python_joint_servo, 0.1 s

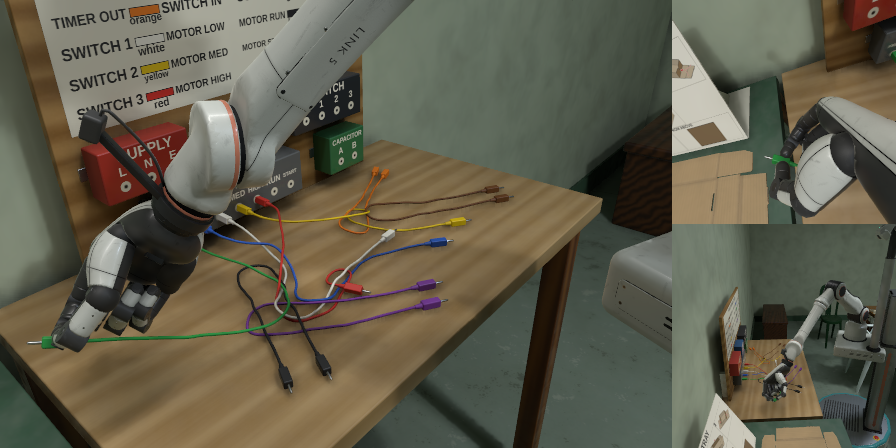R joints -59 48 87 53 7 25, 409 726 103, -35 71 -62, 90 7 -43, 0, tips 25 51 154, 26 79 157, 9 65 88, -15 62 79, -31 59 72. Torso joints 576. Base. Camera -145 654 497, 79 -37 -48, -44 -90 -4
arm.servo_j([-1.028, 0.837, 1.524, 0.932, 0.127, 0.439])
arm.gripper.move(0.000)
arm.move_thumb(0.025, 0.051, 0.154)
arm.move_index(0.026, 0.079, 0.157)
arm.move_middle(0.009, 0.065, 0.088)
arm.move_ring(-0.015, 0.062, 0.079)
arm.move_little(-0.031, 0.059, 0.072)
torso.move(0.576)
base.move(0.000, 0.000, 0.000)

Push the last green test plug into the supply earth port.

arm.servo_j([-1.039, 0.835, 1.459, 0.570, 0.272, 0.771])
arm.move_thumb(0.027, 0.065, 0.148)
arm.move_index(0.028, 0.066, 0.149)
arm.move_middle(0.009, 0.065, 0.089)
arm.move_ring(-0.015, 0.062, 0.078)
